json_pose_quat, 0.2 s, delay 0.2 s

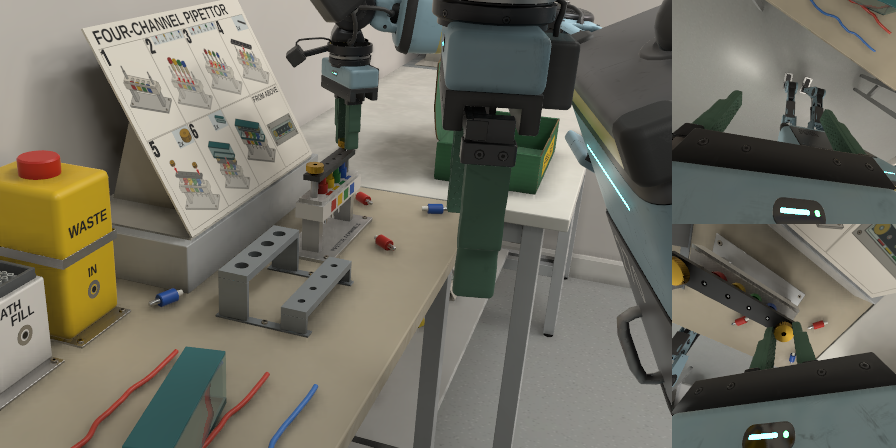R 428 -569 145, -1 0 -100, 50 -86 0, 24. L 291 222 325, 0 0 -100, 0 -100 0, 110. Base. Camera 330 660 502, 8 -92 -38, -99 -10 4
{"right": {"position": [0.428, -0.569, 0.145], "rotation": [0.001, 0.965, 0.261, -0.006], "gripper": 0.024}, "left": {"position": [0.291, 0.222, 0.325], "rotation": [0.000, 1.000, 0.001, 0.000], "gripper": 0.110}, "base": [0.000, 0.000, 0.000]}

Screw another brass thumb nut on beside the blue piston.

{"right": {"position": [0.428, -0.569, 0.144], "rotation": [0.000, 0.978, 0.210, -0.006], "gripper": 0.000}}
